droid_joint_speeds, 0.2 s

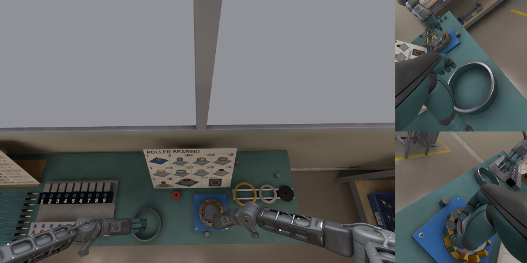R joints 12 44 -88 93 64 -25 -68, 120 -109 77, 0 0 -100, -29 96 0, 19, tips 15 23 124, 16 70 125, 7 44 65, -10 42 58. L joints -5 68 -73 93 -44 17 45, 98 321 98, 0 0 -100, -2 100 0, 96, tips 15 30 113, 21 -123 113, 4 -123 114, -13 -124 111. Torso joints 752. Base. Head 0 69. Camera 216 0 1030, 36 0 -93, 0 -100 0

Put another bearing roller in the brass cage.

[0.12, 0.38, 0.15, -0.01, 0.84, 0.29, -0.29, 0.76, 0.000, 0.000, 0.000, 0.000, 0.000, 0.000, -0.002, 0.000, 0.016, 0.000, -0.003, 0.015, 0.00, 0.00, 0.00, 0.00, 0.00, 0.00, 0.00, 0.00, 0.000, 0.000, 0.000, 0.000, 0.000, 0.000, 0.000, 0.000, 0.000, 0.000, 0.000, 0.000, 0.000, 0.000, 0.000, 0.00, 0.00, 0.00]
